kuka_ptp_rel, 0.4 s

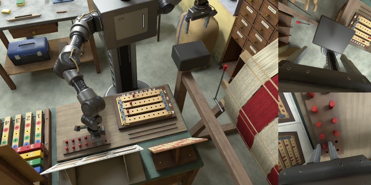R joints 100 32 -128 60 -65 23 41, 633 -420 46, 0 0 -100, -98 18 0, 25. L joints 156 32 -123 115 -76 51 162, 409 264 395, 0 0 -100, -2 -100 0, 110. Torso joints 682. Base. Camera 1230 -436 1129, -58 25 -78, 42 91 -2

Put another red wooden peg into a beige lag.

R: PTP_REL {A1 -0.08, A2 -0.07, A3 -0.06, A4 -0.22, A5 0.05, A6 0.10, A7 -0.09}
R: GRIP(6.8)
